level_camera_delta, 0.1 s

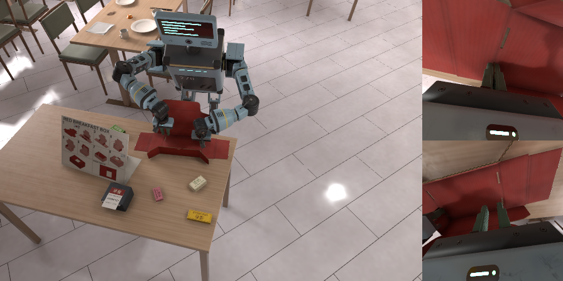R -268 1293 1183, 1 99 11, -99 -1 13, 20. L -57 1393 1186, 2 97 23, -100 0 10, 3. Base. Camera 1410, 0 76 66, 100 0 0

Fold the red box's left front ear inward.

R471494456494500506492 L501512503501500500501 B500500500
